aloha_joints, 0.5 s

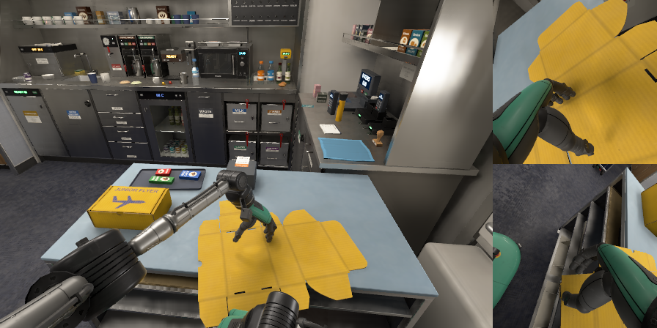R joints 41 23 -80 108 38 -67 -2, 288 75 5, 6 -21 -97, 15 97 -20, 40, tips 15 19 124, 24 74 125, 7 74 126, -10 41 66, -22 39 59. L joints 55 15 -48 51 59 -71 -43, 578 109 31, -11 22 -97, -44 86 25, 91, tips 15 5 124, 21 -100 126, 5 -101 125, -12 -100 122, -28 -97 105. Torso joints 363. Base. Head 13 30. Camera 100 19 594, 83 19 -52, 22 -98 -1
[0.951, 0.259, -0.838, 0.893, 1.031, -1.231, -0.743, 0.95, 0.015, 0.005, 0.124, 0.021, -0.100, 0.126, 0.005, -0.101, 0.125, -0.012, -0.100, 0.122, -0.028, -0.097, 0.105, 0.716, 0.396, -1.401, 1.892, 0.669, -1.176, -0.040, 0.41, 0.015, 0.019, 0.124, 0.024, 0.074, 0.125, 0.007, 0.074, 0.126, -0.010, 0.041, 0.066, -0.022, 0.039, 0.059, 0.363, 0.000, 0.000, 0.000, 0.219, 0.526]

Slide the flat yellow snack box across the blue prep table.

[0.956, 0.252, -0.842, 0.876, 1.029, -1.233, -0.747, 0.94, 0.015, 0.005, 0.124, 0.021, -0.099, 0.125, 0.005, -0.100, 0.126, -0.013, -0.101, 0.121, -0.028, -0.097, 0.106, 0.702, 0.740, -1.243, 1.916, 1.165, -1.121, -0.325, 0.41, 0.015, 0.020, 0.124, 0.024, 0.074, 0.125, 0.007, 0.074, 0.126, -0.010, 0.041, 0.066, -0.021, 0.039, 0.059, 0.363, 0.000, 0.000, 0.000, 0.219, 0.526]
